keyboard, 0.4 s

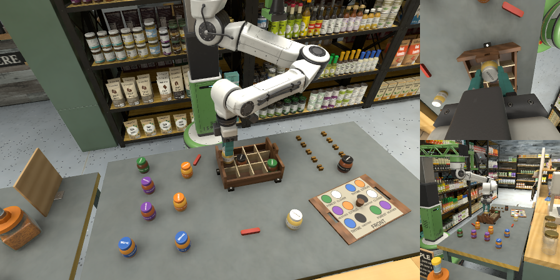R 26 565 593, 0 100 0, -17 0 99, 35. Base. Camera 689, -4 66 75, 100 7 0

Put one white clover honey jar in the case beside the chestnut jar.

> f35 s1 x34
